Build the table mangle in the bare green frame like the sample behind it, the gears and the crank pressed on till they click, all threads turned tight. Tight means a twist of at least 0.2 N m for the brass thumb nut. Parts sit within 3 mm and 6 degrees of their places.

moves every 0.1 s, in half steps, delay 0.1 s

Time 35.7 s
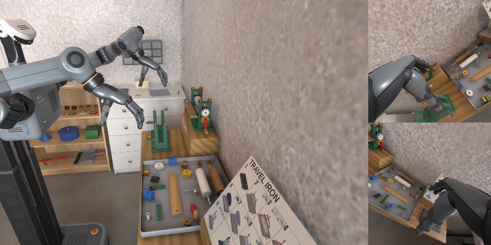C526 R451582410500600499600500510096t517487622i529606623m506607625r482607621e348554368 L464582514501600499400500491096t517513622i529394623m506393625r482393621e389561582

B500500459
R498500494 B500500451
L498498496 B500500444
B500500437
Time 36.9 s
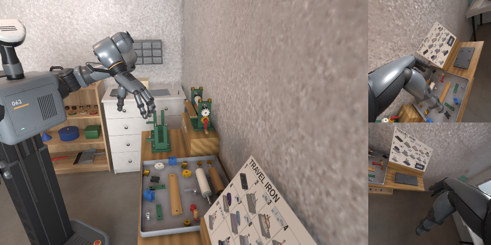C526 R386582347500600500589500454096t517487622i529606623m506607625r482607621e280553369 L455582426500600499412500547096t517513622i529394623m506393625r482393621e429560528

B500500423
B500500427
B500500432
B500500438
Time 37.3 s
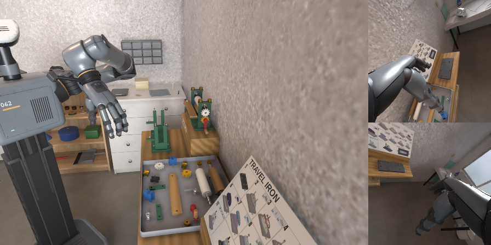C526 R353582335500600500576500435096t517487622i529606623m506607625r482607621e254554380 L438582396500600499424500566096t517513622i529394623m506393625r482393621e435560501

R502498502 B500500446
L502500504 B500500455
R504500502 B500500464
B500500472
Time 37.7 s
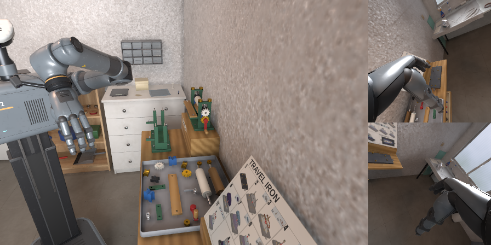C526 R329582331500600500565500424096t517487622i529606623m506607625r482607621e237554392 L422582379500600499435500576096t517513622i529394623m506393625r482393621e436560480

B500500481
L502500502 B500500491
R504500500 L504500502 B503500498
R504498502 L504500502 B510500501
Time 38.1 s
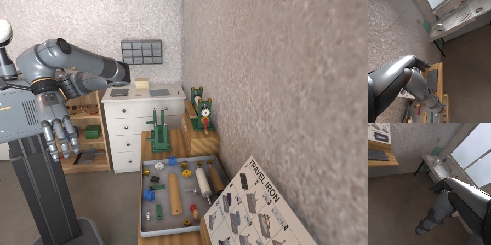C526 R322582330500600500561500421096t517487622i529606623m506607625r482607621e231554396 L417582374500600499439500579096t517513622i529394623m506393625r482393621e436560473

B519500501
B528500501
B537500500
B544500500
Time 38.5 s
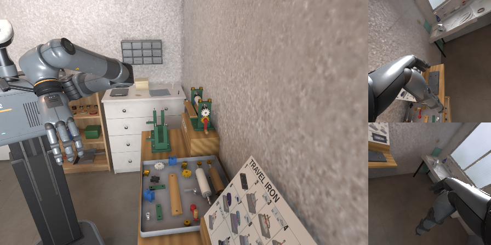C526 R328581324500600499561499421096t517487622i529606623m506607625r482607621e236554390 L423581368500600499439501579096t517513622i529394623m506393625r482393621e440560468

B551500500
R502502498 B556500500
B560500500
B563500500
